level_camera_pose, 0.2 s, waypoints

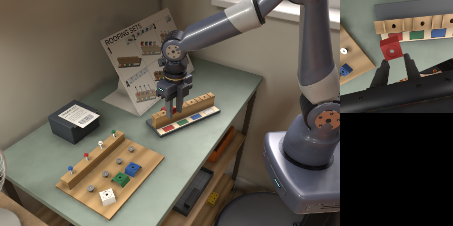R 21 563 738, 0 100 -1, 70 1 71, 33. Base. Camera 672, 1 61 79, 100 -1 0
R505641434500600499570501571033 B500500500

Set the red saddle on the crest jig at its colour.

R502642440499600500580500560028
